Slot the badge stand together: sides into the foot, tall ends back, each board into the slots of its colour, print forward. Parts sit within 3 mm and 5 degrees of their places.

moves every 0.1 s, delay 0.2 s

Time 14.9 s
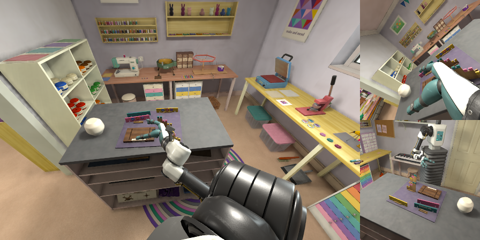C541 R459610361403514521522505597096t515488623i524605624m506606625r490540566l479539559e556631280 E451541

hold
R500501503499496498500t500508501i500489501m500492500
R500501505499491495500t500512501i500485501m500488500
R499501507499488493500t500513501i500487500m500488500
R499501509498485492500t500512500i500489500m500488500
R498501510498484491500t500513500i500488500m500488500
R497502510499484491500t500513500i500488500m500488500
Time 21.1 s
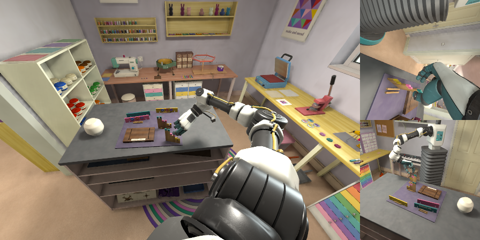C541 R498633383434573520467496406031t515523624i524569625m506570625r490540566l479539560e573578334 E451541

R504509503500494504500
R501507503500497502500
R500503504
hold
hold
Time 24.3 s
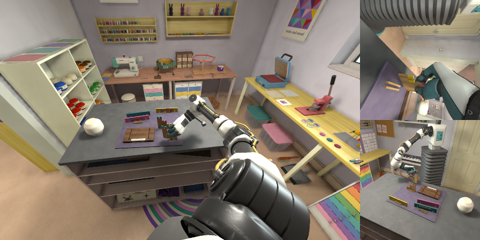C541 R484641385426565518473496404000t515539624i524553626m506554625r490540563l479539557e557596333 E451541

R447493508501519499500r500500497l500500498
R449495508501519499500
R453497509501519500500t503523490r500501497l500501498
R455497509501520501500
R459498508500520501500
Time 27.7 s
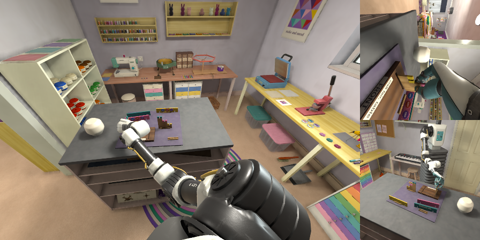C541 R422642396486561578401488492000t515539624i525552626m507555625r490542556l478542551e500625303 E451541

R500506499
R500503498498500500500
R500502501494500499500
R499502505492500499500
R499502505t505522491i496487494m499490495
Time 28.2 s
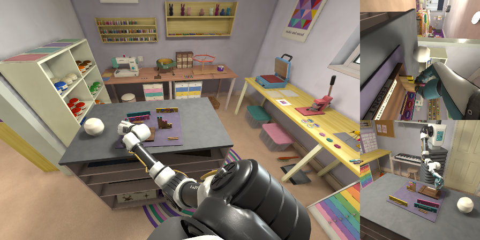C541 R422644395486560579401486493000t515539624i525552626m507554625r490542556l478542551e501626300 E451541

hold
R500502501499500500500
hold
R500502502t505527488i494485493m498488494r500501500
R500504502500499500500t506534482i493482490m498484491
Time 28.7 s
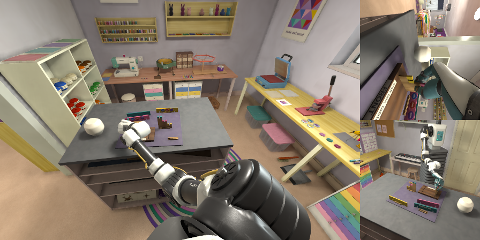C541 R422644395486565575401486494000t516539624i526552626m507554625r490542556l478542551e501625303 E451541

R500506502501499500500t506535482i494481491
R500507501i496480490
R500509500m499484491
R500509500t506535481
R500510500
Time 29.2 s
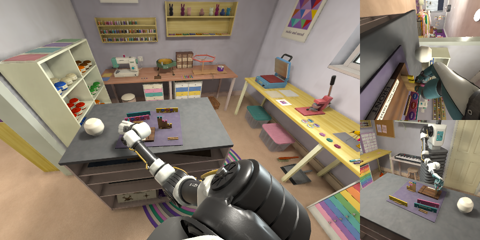C541 R422646396486564575401486493000t515539624i526552626m506554625r490543556l478542551e501625303 E451541

R500511500
R500510500
R501506501
R501502502
R500501502
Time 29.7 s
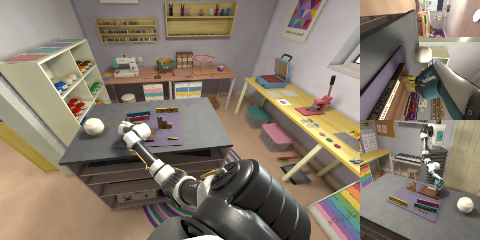C541 R421646396485563576401485493000t515540624i525552625m507554625r490543556l478542551e501625303 E451541

hold
hold
Rt505527487i494485493m498487493
Rt502510497i498495498m499495498
Rt500499500i501501500m501501500
Rt501497500i505502500m502503500
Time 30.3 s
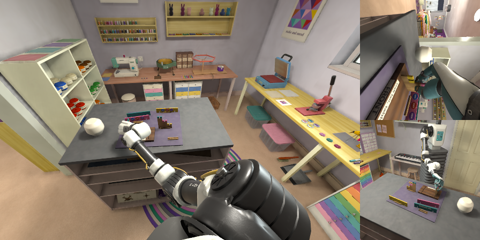C541 R422646395486564575401486493000t515539624i524552626m506554625r490543556l478542551e501625303 E451541

Rt501495500i502505500m501505500
Rt501484499i501517499m500515499r500498503l500498504
Rt500486500i500517500m500513500r500499503l500499503
Rt500491500i499511500r500498507l501498506
Ri498503500r500500504l501499503
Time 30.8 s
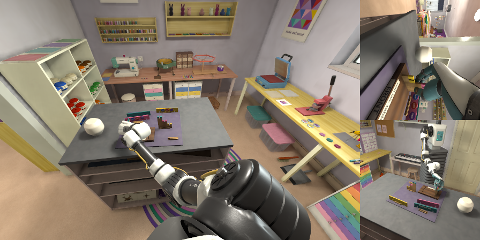C541 R422646395486565575401486493013t515532624i526559626m507561625r490543557l478541551e501625303 E451541

Rr500500504l500500502
Rt500501500r500500502l500500502
Rr500500502l501499502
R500499501l501499503
R501492496r500499501
R503485490r500499501
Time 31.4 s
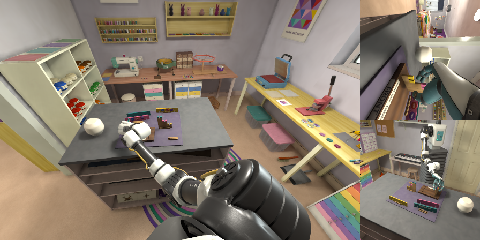C541 R422646395486565575401486493031t515524624i524570625m507570625r490541564l478539558e501625303 E451541

R506480490496502502500
R509479494491503504500m499500500
R515481503487505506500
R521485510485506507500
R525486514485507507500
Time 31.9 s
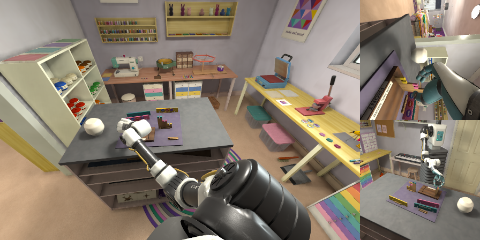C541 R424638391486568571402483496031t515524624i524570625m507570625r490540566l479539560e503626302 E451541

R527487515485508508500
R528489515485509508500
R528490516485509508500
R528491516485509509500
R527493516486510509500
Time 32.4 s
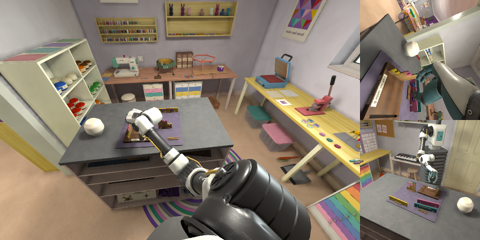C541 R437631396483583553406471516031t515524624i524570625m506570625r490540566l479539560e515624312 E451541

R527495515487511508500
R526496514487511508500
R526496514487511509500
R526498514487511509500
R525500513488511508500
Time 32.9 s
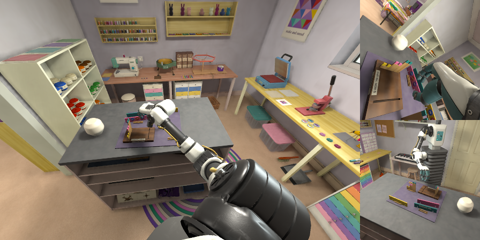C541 R451627402478591534416464541031t515524624i524570625m506570625r490540566l479539560e531618321 E451541

R524501513488511508500
R522502512488512509500
R522503511488512509500
R521504511489512509500
R521505511489512509500
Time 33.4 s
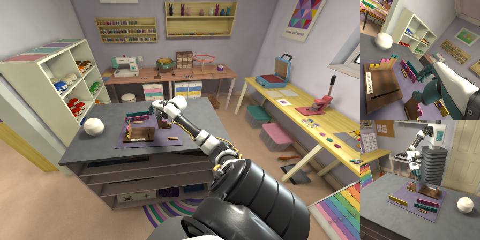C541 R464626408468593519433464565031t515524624i524570625m506570625r490540566l479539560e546611326 E451541

R519507510489512509500
R518507509489512509500
R517507508489512509500
R517508508489512509500
R515510508489512510500
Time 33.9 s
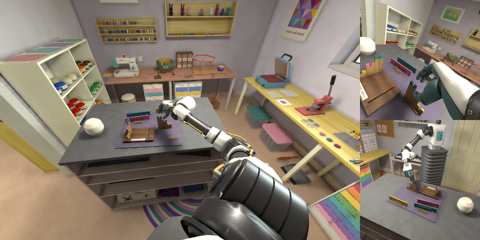C541 R475628411455589508456470585031t515524624i524570625m506570625r490540566l479539560e557606327 E451541

R514510507490512510500
R512510506490511510500
R511510506490511510500
R509509505491511510500
R507508504492510509500
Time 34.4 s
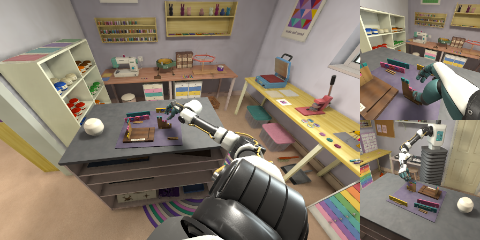C541 R482632414441581503480482596031t515524624i524570625m506570625r490540566l479539560e564602326 E451541

R503506504494507507500
R501504504496505506500
hold
R500502502499501501500
hold
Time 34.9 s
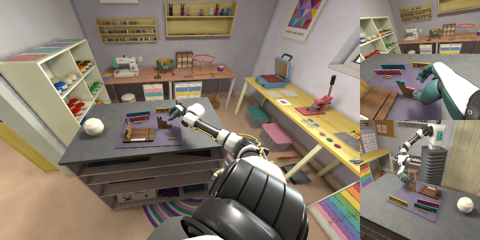C541 R485635415430571503498493600031t515524624i524570625m506570625r490540566l479539560e566602324 E451541

hold
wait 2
R499502504
R499502505
hold
hold
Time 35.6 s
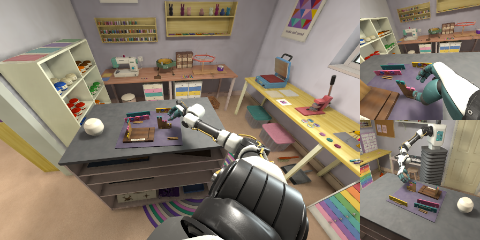C541 R485635414429570503498494600031t515524624i524570625m506570625r490540566l479539560e566602324 E451541

hold
R494511503t500505500i500495500m500495500
R487520503
R482525503i500495500m500495500
R481524503t500504500i500495500m500495500
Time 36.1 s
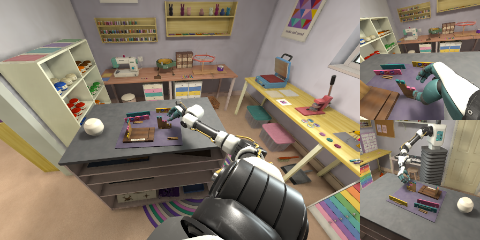C541 R483638415429570503498494600027t515526624i524568625m506568625r490540566l479539560e564604324 E451541

R484521503t500504500i500495500m500495500
R489516503i500495500m500495500
R495510502t500504500i500494500m500495500
Rt500504500i500494500m500495500
R500501502499500500500t500504500i500494500m500495500
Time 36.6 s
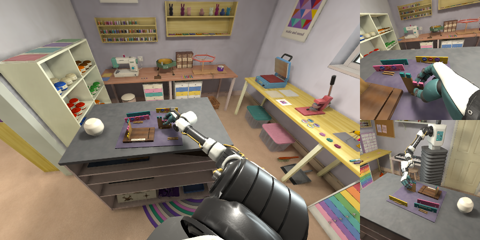C541 R475648415429570503498494600013t515532624i524560626m506560625r490540566l479539560e551614321 E451541

Rt499504500i500494500m500495500
Rt499504500i500495500m500495500
Rt500501500i500498500m501500500
Rt501509497i498495498m500497498r500500499l500501499
R499501502t502518493i497492496m500493496r500500497l501500497
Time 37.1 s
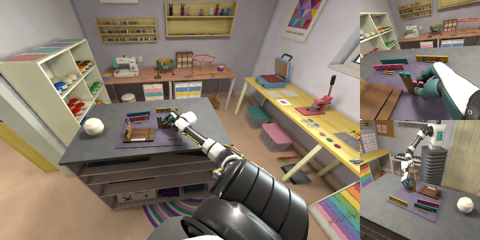C541 R475648415429570502498495600002t515536625i524553626m506554626r490540566l479539560e550614321 E451541

R499494502500501500500t503523490i497489494m499490494
R498487502500503500500r500500497l501500497
R497489501499509500500t503522491i497487495m499489495r500500497l501500497
R495494499499514500500
R493497498499517500500r500500497l500500498
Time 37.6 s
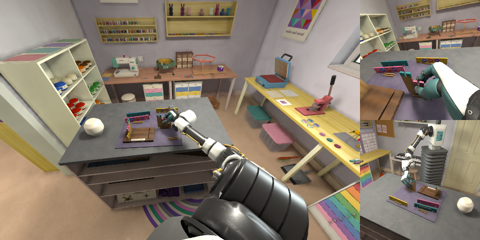C541 R475644415429570505502495600000t515538624i524553625m507553625r490540562l479539556e551614321 E451541

R492496497499519501500
R491497497499520501500i498488495r500501497l500501498
R490497496499520501500
R490497495499519501500
R490498495499519500500i496489495r500501499l500501499
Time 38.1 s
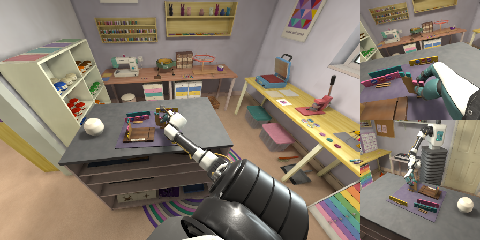C541 R471641413434570526534497594000t516538624i524552626m508553625r490541558l479540553e543621315 E451541

R489498495500519500500
R488498494500519500500
R488498493500519500500m497489494r499501499l500501499
R488498493500519500500
R487498493500519500500
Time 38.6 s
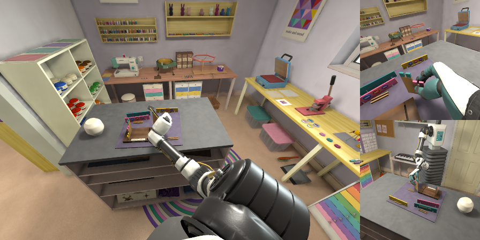C541 R466639410446570547565498576000t516538624i524552626m508553625r490542557l478541552e525627308 E451541

R486498493500519500500
R486499492500519500500
R486499492500519499500
R486499492499518499500
R486500492499519499500
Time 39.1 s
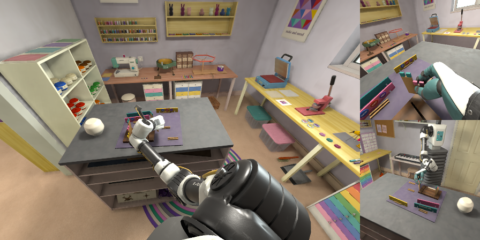C541 R461638406466570563587498549000t515538624i524552626m505553625r490542556l478542551e505626304 E451541

R486501491500519499500
R485502491500518499500
R487503492499517499500
R489504494499515498500
R492506497499512498500
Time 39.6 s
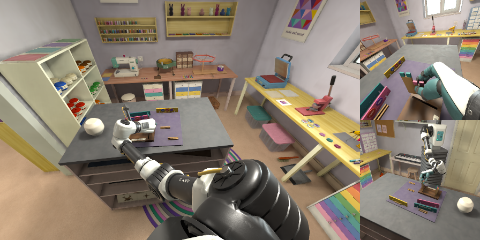C541 R454638400490570571598496517000t515538624i524552626m505553625r490542556l478542551e488617305 E451541

R495508499499508499500
R498506500500504500500
hold
hold
hold
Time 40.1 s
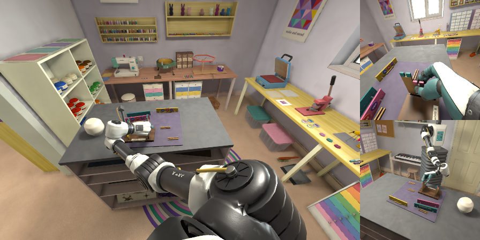C541 R452640398503570571600494501000t515538624i524552626m505553625r490542556l478542551e479608308 E451541

hold
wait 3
R498506501503502500500
R498510500505503500500
R498511500505502500500
R499508500503501500500
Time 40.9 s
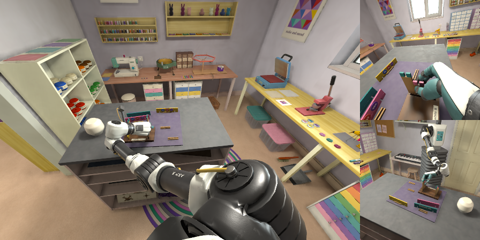C541 R452641398504569572600495500000t515538624i524552626m505553625r490542556l478542551e478608308 E451541

R499506499
R499504498498500500500
R499503501494500500500
R499503505492500500500
R499503505494500500500
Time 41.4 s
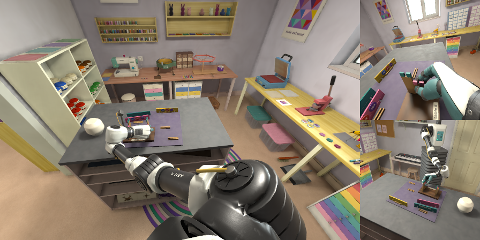C541 R452644397505566575600494498000t515538624i524552626m505553625r490542556l478542551e478608308 E451541

R499502503
hold
hold
R500504503t505531485i496484493m500485491r500501500
R500507503501500500500t506534483i495483492m500484490
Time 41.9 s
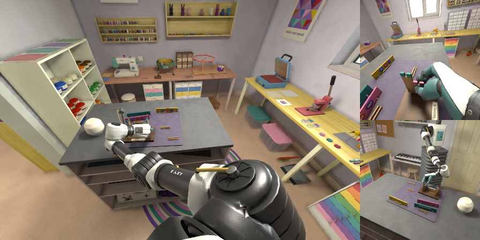C541 R452644398505572570600494498000t515538624i524552625m505553625r490542556l478542551e477605309 E451541

R500509502t505534482i494482491
R500510501t505535482
R499510501
R499510501
R499511501
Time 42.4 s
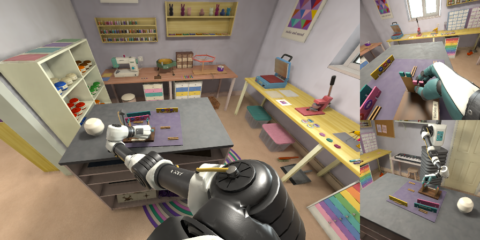C541 R452646398505571571600494498000t516538624i525551625m505552625r490543556l478542551e477605310 E451541

R500510501
R500506502
R500502502
R500502502
R500502502
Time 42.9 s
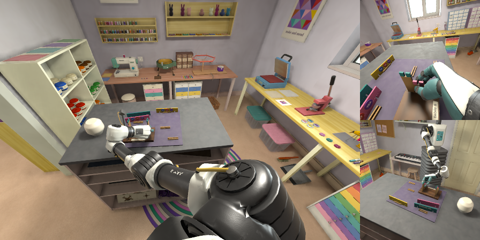C541 R452646398505571571600495498000t516538624i525552625m505552625r490543556l478542551e476605310 E451541

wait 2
R499502502t502518493i496490496m500492496
Rt499500500i500499500m500499500
Rt500498500i500502500m500502500
R499502502t500496500i501504500m500504500
Rt500491500i500513500m500511500r500499502l500499501
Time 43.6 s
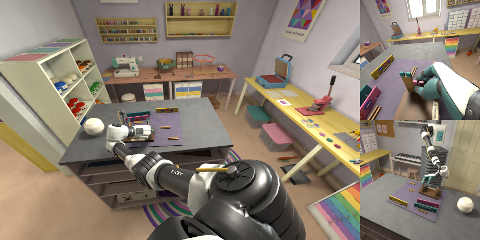C541 R452646398505571570600494498000t515537624i524552626m504553625r490543556l478542551e477605310 E451541

Rt500484499i499518499m501516500r500500504l501497503
Rt500490500i499514499m501512500r500499504l501498505
Ri499507500
Rt500501500i500501500m501502500r500497504l500500502
Rr500498504l500500502
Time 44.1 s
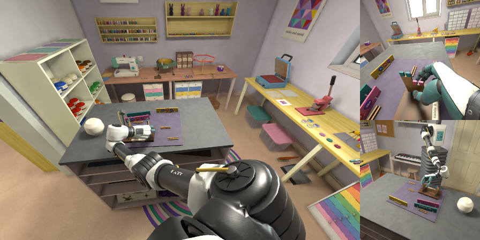C541 R452646398505571570600494498030t515523624i524569625m505568625r490542560l479539554e477605309 E451541

Ri500499500r500499504
R499500502r500500502
R499497500r500500502l501500502
R499491496
R498483491
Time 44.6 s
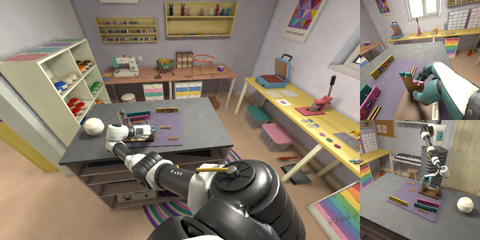C541 R452646398505571570600494498031t515524624i524570625m506570625r490540565l478539557e477605309 E451541

R498475486l500500501
R499469486
R499464489500501499500
R499464493
R499466496
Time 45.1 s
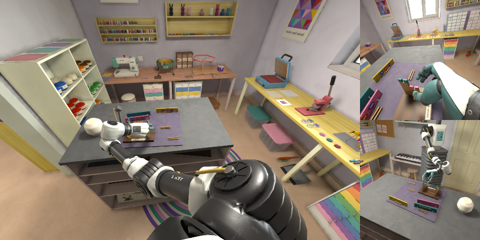C541 R452635392505571570600495498031t515524624i524570625m506570625r490540566l479539559e478610304 E451541

R499473498
R499478499
R499487500
R500495501
hold
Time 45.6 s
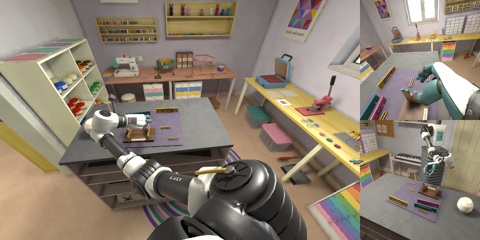C541 R451619389506571570600494498031t515524624i524570625m506570625r490540566l479539559e476609304 E451541

hold
hold
B503499503
B511495514
B522490527
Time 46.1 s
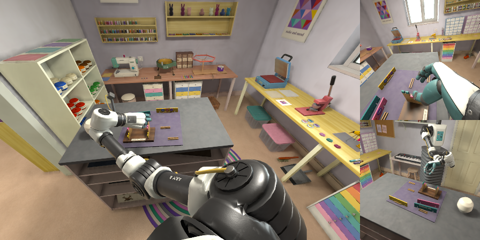C541 R451617388506571570600494498031t515524624i524570625m506570625r490540566l479539559e476609304 E451541

B531486538
B536485544
B536485544
R499499499 B531487539
B522490529
